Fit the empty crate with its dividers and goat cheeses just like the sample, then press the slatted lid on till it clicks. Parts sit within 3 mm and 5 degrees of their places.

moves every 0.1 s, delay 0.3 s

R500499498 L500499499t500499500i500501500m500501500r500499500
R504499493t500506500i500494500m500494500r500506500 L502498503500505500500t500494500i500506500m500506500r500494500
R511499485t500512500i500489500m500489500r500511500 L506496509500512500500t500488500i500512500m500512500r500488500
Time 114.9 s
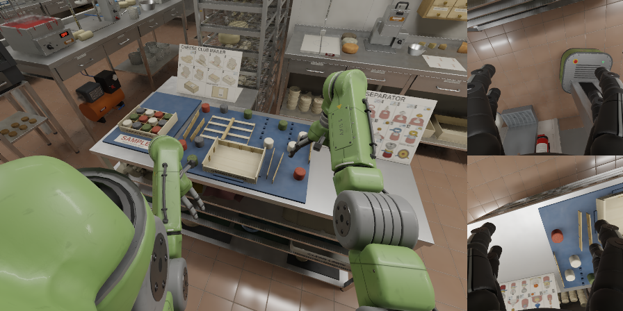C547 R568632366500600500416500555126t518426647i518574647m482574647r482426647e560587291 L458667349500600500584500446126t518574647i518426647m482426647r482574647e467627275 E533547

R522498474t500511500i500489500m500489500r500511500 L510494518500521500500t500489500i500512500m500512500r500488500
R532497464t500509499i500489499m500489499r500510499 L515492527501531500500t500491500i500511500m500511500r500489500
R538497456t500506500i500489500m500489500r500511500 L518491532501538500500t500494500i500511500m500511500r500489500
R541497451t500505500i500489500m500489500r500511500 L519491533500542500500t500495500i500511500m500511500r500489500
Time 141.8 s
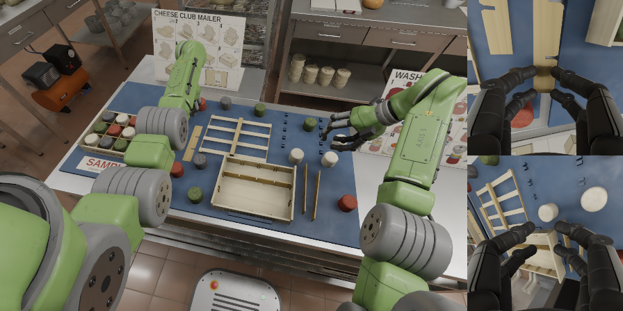C556 R576631351455586523577550460024t518480647i518520646m482520646r482480646e571597270 L454657409485599504402484515016t518514646i518482647m482481647r482516647e460593330 E512556

hold
hold
hold
hold
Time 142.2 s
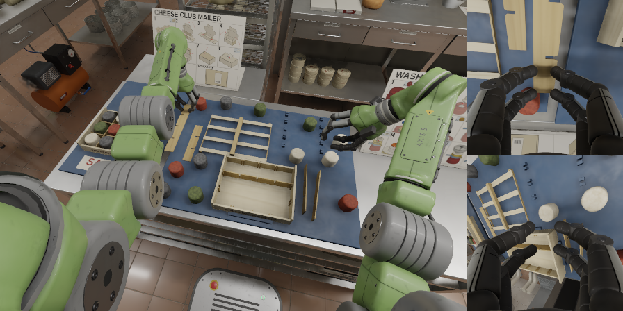C556 R576630351455587523577550460024t518480647i518520646m482520646r482480646e572596270 L455653409499600501401499516016t518514646i518482647m482481647r482516647e456589331 E512556

L499499497
hold
hold
hold
L506496493500494500500
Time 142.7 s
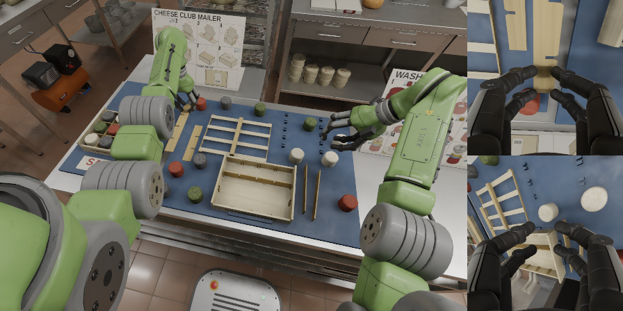C556 R576630351455587523577550460024t518480647i518520646m482520646r482480646e572596270 L455653409499600501401499515016t518514646i518482647m482481647r482516647e456589331 E512556

L512493488500486499500
L521490483499477498500
L527488479498470497500
L533486475496465496500e511501488
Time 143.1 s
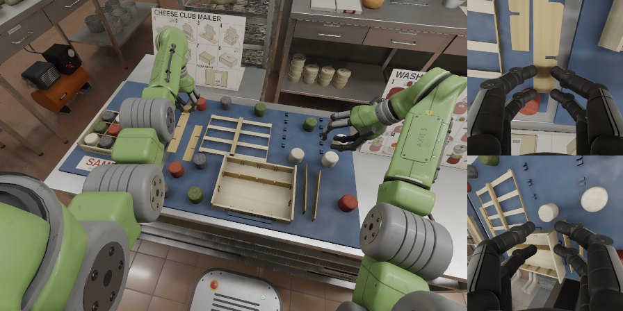C556 R576630351455587523577550460024t518480647i518520646m482520646r482480646e572596269 L458652407500600501400500506016t518514646i518482647m482481647r482516647e457591329 E512556

L536485473494462495500
L537485473493461494500e510498489
Re501501502 L537486472491460493500e509500488
L537486472489461493500
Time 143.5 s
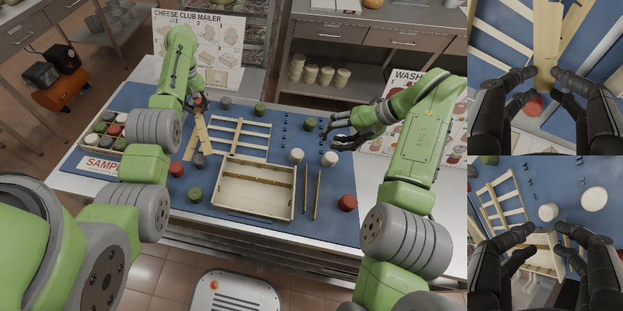C556 R576631351455587523577550460024t518480647i518520646m482520646r482480646e571597270 L471647398506600498410504457016t518514646i518482647m482481647r482516647e462591322 E512556

L538486472488462493500e508496490
L538488471486462494500e507503492
Re501501502 L539489471484463493500e507501491
L539490472482464493500e506500491
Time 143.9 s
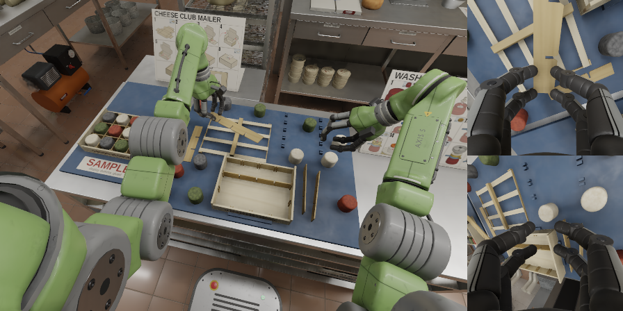C556 R576631351455587523577550460024t518480647i518520646m482520646r482480646e571597270 L488641386518598491449502414016t518514646i518482647m482481647r482516647e465591316 E512556

Re501502502 L539492471480464493500e505502490
L540493470478465493500e505505490
L541494470477467493500e505508490
L541496469475469493500e505510490
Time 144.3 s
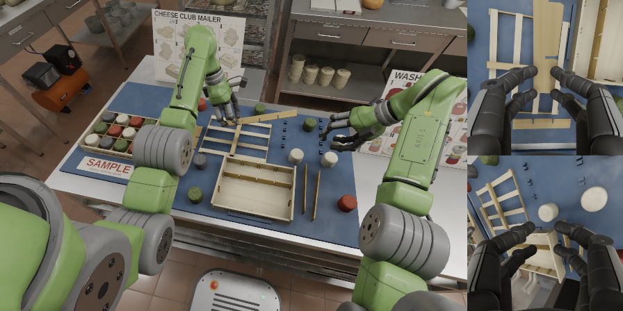C556 R576631351455586523577550460024t518480647i518520646m482520646r482480646e571598270 L505638374535592482500480402016t518514646i518482647m482481647r482516647e468593310 E512556

L543497468472470493500e505512489
L544498468470473492500e505513489
R499498500 L544499468469475492500e505516488
R497492506 L542499469471480492500e505516488
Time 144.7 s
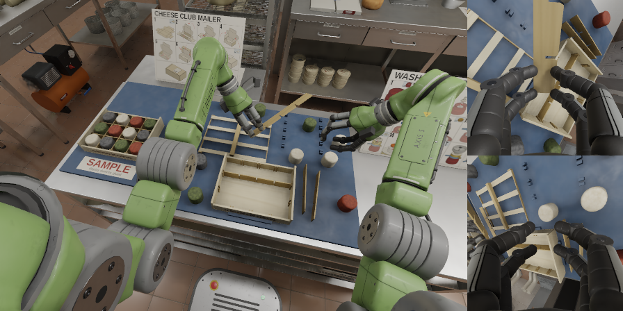C556 R576631351455586523577550460024t518480647i518520646m482520646r482480646e572598270 L523635361554579471539446426016t518514646i518482647m482481647r482516647e470597305 E512556

R494487513 L538501471474485492500
R492482524e504495526 L529500479481490492500e503505495
R489482531500499500500e504494532 L519500486488494494500
R490487529 L509500493494497496500
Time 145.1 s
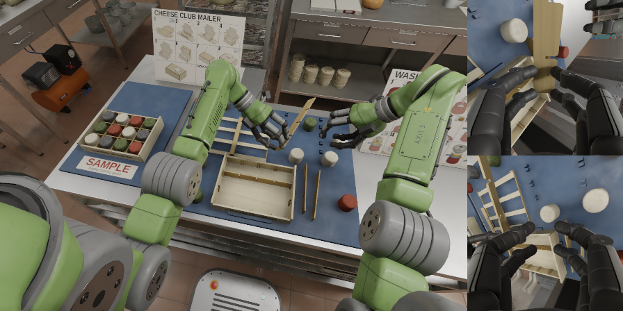C556 R575628355455587523577550460024t518480647i518520646m482520646r482480646e572596273 L542634348571558461549419468016t518514646i518482647m482481647r482516647e472602299 E512556

R492495521501500499500
R496499510
hold
R499499498
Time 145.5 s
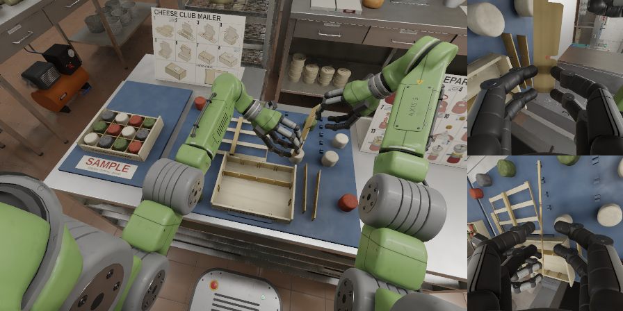C556 R571622366455587522577550461024t518480647i518520646m482520646r482480646e573592284 L547633344577549459545413481016t518514646i518482647m482481647r482516647e472603296 E512556

hold
hold
hold
L499500500
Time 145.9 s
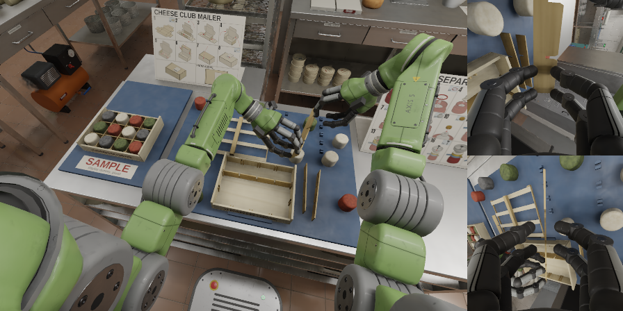C556 R571622367456587523577550461024t518480647i518520646m482520646r482480646e573593285 L547633344577549459545413480016t518514646i518482647m482481647r482516647e472603297 E512556

R499499499 L499500501
L499500500
hold
hold
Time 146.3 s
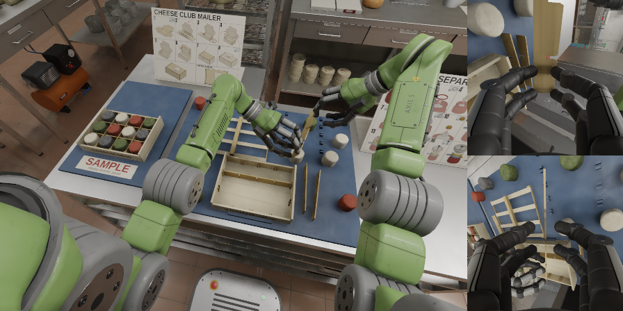C556 R571622367456587523577550461024t518480647i518520646m482520646r482480646e573593284 L547633345577549459545413480016t518514646i518482647m482481647r482516647e473603297 E512556

R496508501500500501500
R492516503499501501500
R490519504
R490517504
R492515503
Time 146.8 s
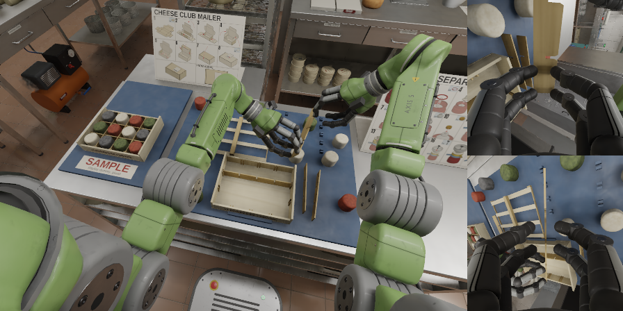C556 R570625368455586522577550461024t518480647i518520646m482520646r482480646e572595285 L547633345577549459545413480016t518514646i518482647m482481647r482516647e472603297 E512556

R493511501t500503500i500498500m500498500r500502500
R496506500t500505500i500495500m500495500r500504500
Rt500505500r500504500
Rt500505500i500495500m500495500r500504500
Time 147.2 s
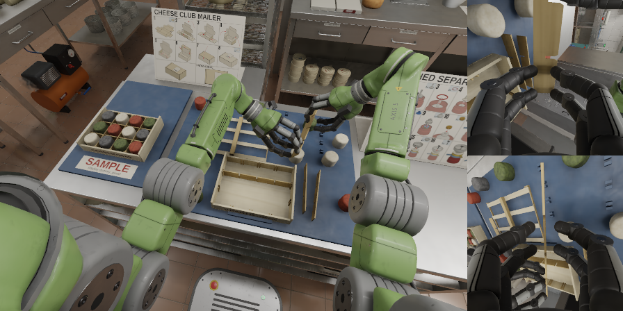C556 R567632370455587522577550460024t518480647i518520646m482520646r482480646e571599285 L547634345577549459545413480016t518514646i518482647m482481647r482516647e473603297 E512556

Rt500505500i500495500m500495500r500504500
Rt500505500i500495500m500495500r500504500
Rt500505500i500495500m500495500r500504500
R499499498t500505500i500495500m500495500r500504500
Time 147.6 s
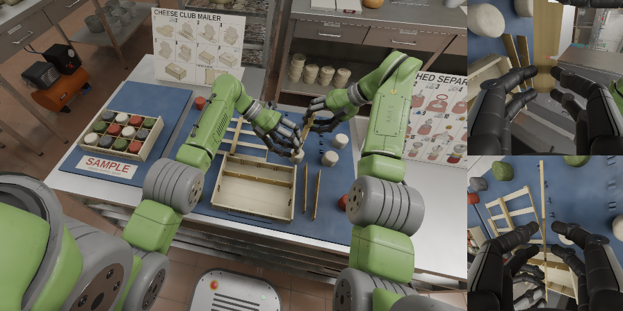C556 R566633370455587522577550460013t518486647i518515646m482514647r482484646e571599285 L547634345577549459545413480016t518514646i518482647m482481647r482516647e472603297 E512556

Rt500505500i500495500m500495500r500504500
Rt500500499i500495500m500495500r500504500
Rt500499500i500499500m500500499r500505501
Ri500500499m500500499r500505500
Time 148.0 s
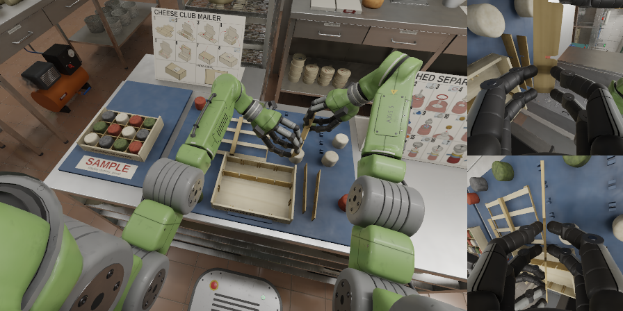C556 R566633370455587522577550460001t518492647i518509647m482509647r482489646e571599285 L547634345577549459545413480016t518514646i518482647m482481647r482516647e473603297 E512556

Rt500507498i500492497m500492497r500507497
Rt500516492i500478489m500478489r500519488
Rt500523487i500467480m500467480r500530480
Rt500524485i500466477m500466477r500532478
Rt500523486i500467478m500467478
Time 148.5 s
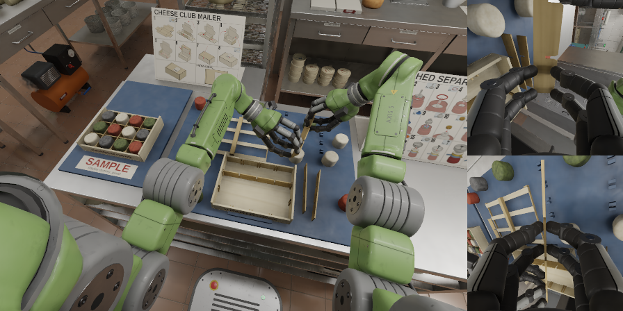C556 R566633370455587522577550460000t518493646i518506646m482506646r482493646e571599285 L547633345577549459545413480016t518514646i518482647m482481647r482516647e473603297 E512556

hold
Rr500531479
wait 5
R500498498
hold
hold
R499499499
Lt500493497i500515494m500514495r500484494
Lt500498498i500509496m500508497r500491496
Rm500467478r500531480 Lt500507500i500497499m500498499r500503499
Lt500514501i500489500m500490500r500512499
Li500487501m500488501r500513500
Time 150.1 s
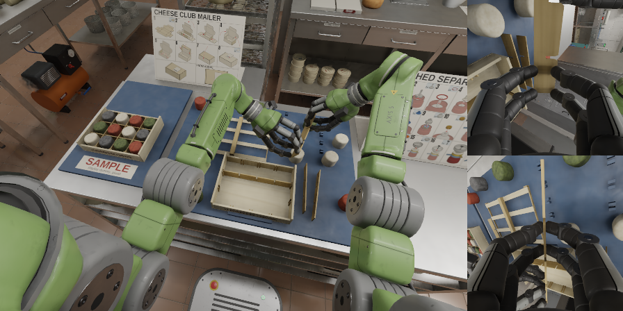C556 R566633370455587522577550460000t518493646i518506646m482506646r482493646e570599285 L547633345577549459545413480016t518514646i518483647m482482647r482516647e473603297 E512556

Lr500511500
Lt500503500i500496500r500505500
Lm500499500r500501500
L498499500
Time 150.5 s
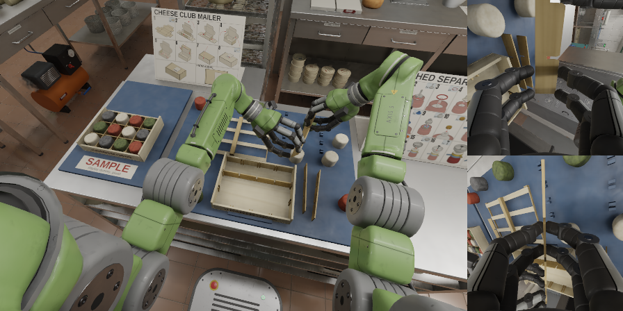C556 R566633370455587522577550460000t518493646i518506646m482506646r482493646e571599285 L547634345577549459545413480038t518527647i518473647m482473647r482527647e473603297 E512556

Re500499502 L492495503e498500504
L485490506
L482488508
Ri500467477r500530481 L483488508
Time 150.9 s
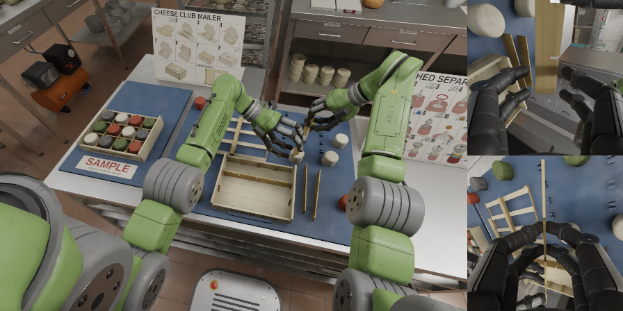C556 R566633370455587522577550460000t518493646i518506646m482506646r482493646e570599285 L547633345577549459545413480041t518529647i518471647m482471647r482529647e472603298 E512556

L489492504
hold
L499499499
hold
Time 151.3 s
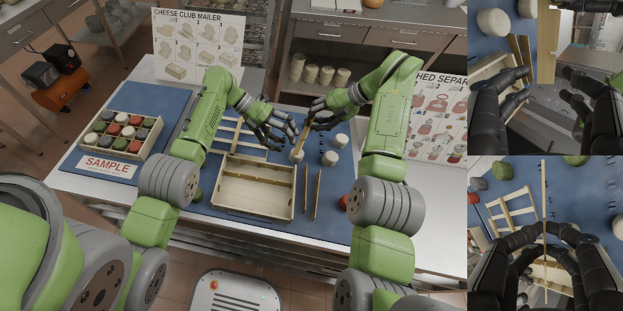C556 R566632370455587522577550460000t518493646i518506646m482506646r482493646e571599285 L540628349577549459545413480042t518529647i518471647m482471647r482529647e470600299 E512556

hold
hold
hold
L500499498
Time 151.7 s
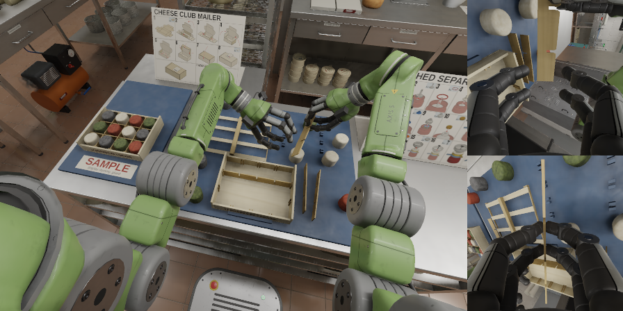C556 R566633370455587522577550460000t518493646i518506646m482506646r482493646e571599285 L540628349577549459545413480042t518529647i518471647m482471647r482529647e470599300 E512556

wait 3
R499497499 L499497499
R499490499m500466477r500530482e500491502 L499490499e500501502
R500487499e500489502 L499487499e500499502
R500491498e501493502 L499491498e500496502
R499495498e500496502 L499495498e500495502
